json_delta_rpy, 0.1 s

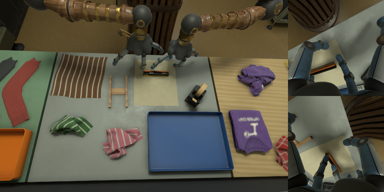R 368 -100 69, 0 0 -100, -34 94 0, 195, tips 0 -141 158, 45 0 179, 0 140 160, -51 0 187. L 367 110 44, 0 0 -100, -34 94 0, 195, tips 0 142 158, 45 0 179, 0 -140 160, -12 0 179. Base. Camera 890 -125 800, -37 7 -93, 1 100 7

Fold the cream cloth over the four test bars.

{"right": {"position": {"x": -0.1, "y": 0.4, "z": 0.0}, "ring": {"ring_x": 1.9, "ring_y": 0.0, "ring_z": -0.5}}, "left": {"position": {"x": 0.4, "y": 0.1, "z": -2.1}, "rotation": {"roll": 0.0, "pitch": 0.0, "yaw": -1.0}}}
